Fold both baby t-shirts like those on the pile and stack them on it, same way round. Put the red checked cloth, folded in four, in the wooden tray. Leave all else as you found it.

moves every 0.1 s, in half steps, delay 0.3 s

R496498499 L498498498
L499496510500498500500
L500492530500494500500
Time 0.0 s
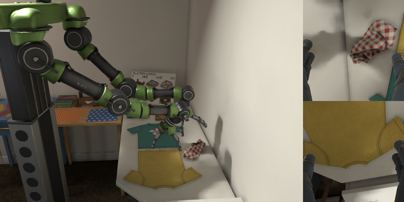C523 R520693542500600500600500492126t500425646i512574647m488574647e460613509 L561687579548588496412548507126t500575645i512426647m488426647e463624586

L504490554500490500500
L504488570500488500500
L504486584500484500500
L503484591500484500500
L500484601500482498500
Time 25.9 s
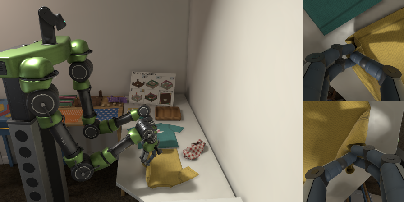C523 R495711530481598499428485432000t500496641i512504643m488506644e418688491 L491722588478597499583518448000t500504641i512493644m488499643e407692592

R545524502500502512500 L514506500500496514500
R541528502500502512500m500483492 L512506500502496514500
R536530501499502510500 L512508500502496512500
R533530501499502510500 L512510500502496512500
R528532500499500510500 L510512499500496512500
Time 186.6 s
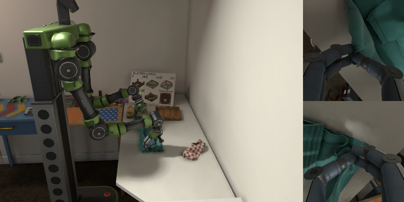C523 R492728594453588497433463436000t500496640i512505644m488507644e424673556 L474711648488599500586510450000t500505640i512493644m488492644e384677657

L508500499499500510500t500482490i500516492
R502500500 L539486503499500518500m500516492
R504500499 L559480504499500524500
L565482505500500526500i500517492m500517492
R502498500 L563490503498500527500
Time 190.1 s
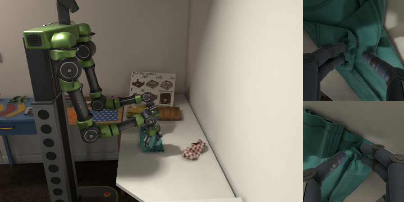C523 R497726596485599499424488436024t500479646i512520647m488520646e413676553 L497723647485599499585512448028t500523645i512478646m488478646e405676657

R508496503505500479500m500502500 L518500497499498478500
R510496501508500483500t500498500i500502500 L524496499495496482500t500501500i500498500
R512494500510500486500 L532494497494496485500t500501500m500499500
R512494500510500488500m500501500 L534494499492496485500t500502500i500498500m500498500
R512494500510500488500t500499500m500501500 L536496499492498485500
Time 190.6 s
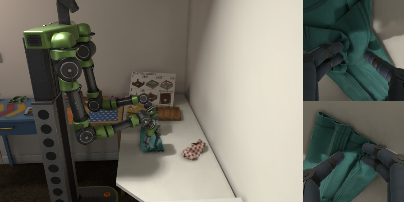C523 R500726597501600501424501435030t500476646i512523647m488523647e407677551 L500724646500600499586499449035t500526645i512475646m488474646e399677657

R512494500510500488500t500499500i500501500m500502500 L534496499492498485500t500502500i500499500
R512494498508500487500 L534496497492498487500i500499500
R510494499508500489500m500501500 L532494497494496487500
R506488501507500491500 L522486501495498491500
R504480501 L513478504
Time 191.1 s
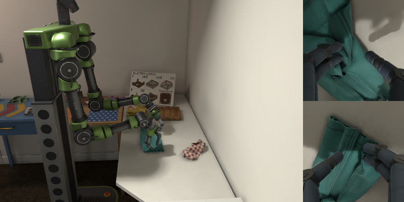C523 R503725597509599508424512436034t500474646i512525647m488525647e404677550 L508723646510599494586488451039t500529646i512473647m488473646e400677657

R501470504 L503468508
R501462504 L499462508
R499456506 L497456510
R499456506 L497454510
R499456504 L497454510
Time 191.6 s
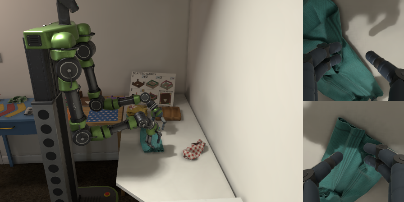C523 R504722597514598511425518436034t500474646i512525647m488526647e403677549 L512720647515598491586482452040t500529646i512472647m488472646e402677658

R499458504 L497456510
R499460504 L499458508
R499466504 L497466508
R500476502 L497476505
hold
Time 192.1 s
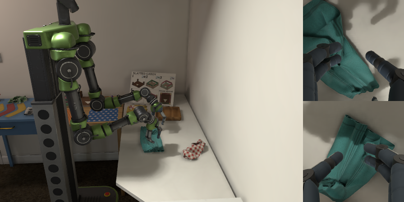C523 R504713598514598511425518437034t500474646i512525647m488526647e404677550 L511711649515598491586482452040t500529646i512472647m488472646e403676658

L498494500
hold
hold
hold
R501498508498498500500 L491498505502502500500
